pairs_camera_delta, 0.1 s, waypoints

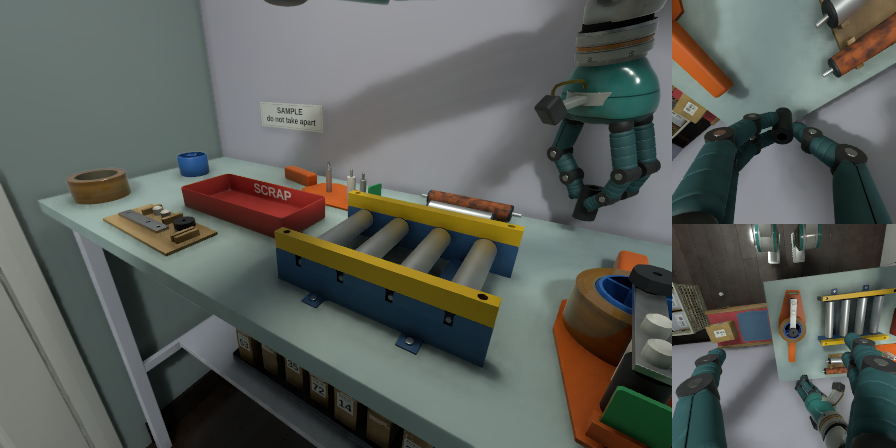R 218 -129 92, 0 91 42, -79 -25 55, 126, tips 0 -75 146, 12 74 147, -12 74 147. L 308 -40 387, 23 85 47, -26 -41 88, 13, tips 0 16 145, 12 -14 146, -12 -15 146. Base. Camera 190, 0 -91 -42

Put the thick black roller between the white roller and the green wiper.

R: position x=+0 y=+0 z=+0 rotation rx=+0.3 ry=+0.0 rz=+0.0 | L: position x=-52 y=-61 z=-5 rotation rx=+0.1 ry=+12.6 rz=+7.0 grip=-13 thumb thumb_x=+0 thumb_y=-8 thumb_z=-3 index index_x=+0 index_y=+6 index_z=-2 middle middle_x=+0 middle_y=+5 middle_z=-2 | base forward=+1 left=+0 turn_left=+0.0
